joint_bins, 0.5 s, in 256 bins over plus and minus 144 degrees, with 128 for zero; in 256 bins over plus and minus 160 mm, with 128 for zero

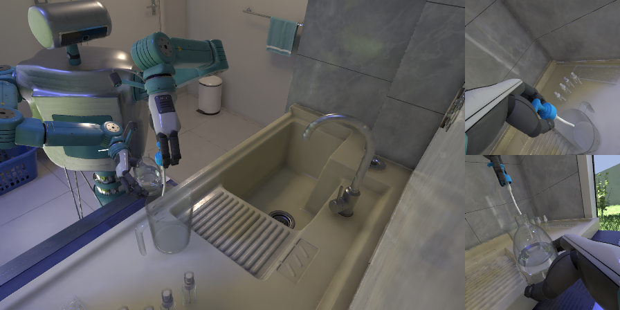R joints 101 -17 -109 102 -164 82 -5, 415 255 60, 28 82 -50, 96 -28 6, 71, tips 15 7 124, 20 94 126, 4 92 126. L joints -31 134 65 84 91 -83 54, 582 326 289, 0 0 -100, -94 -35 0, 22, tips 15 -28 124, 22 -69 125, 4 -62 124. Torso joints 239. Camera 1112 383 687, -80 14 -59, 11 99 8

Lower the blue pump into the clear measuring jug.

128 128 128 128 128 128 128 150 128 128 128 128 128 128 128 128 128 128 128 128 128 128 128 127 17 128 126 127 128 130 127 128 130 128 128
